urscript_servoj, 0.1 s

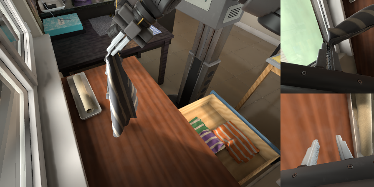R joints 44 36 -78 90 -30 -43 17, 561 -202 887, 50 16 -85, 87 -4 50, 39. L joints 101 41 -82 109 -69 -21 26, 649 200 1332, 68 -25 -69, -50 53 -69, 5. Torso joints 939. Camera 783 602 1606, -32 -57 -76, -86 51 -1
servoj([0.7642, 0.6300, -1.3627, 1.5648, -0.5248, -0.7475, 0.2929]) # right
rq_move(163) # right
servoj([1.7652, 0.7138, -1.4385, 1.8946, -1.2128, -0.3747, 0.4457]) # left
rq_move(243) # left
set_torso([0.939])

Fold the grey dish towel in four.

servoj([1.7460, 0.6670, -1.4075, 1.9525, -1.1989, -0.4502, 0.6415]) # left
rq_move(239) # left
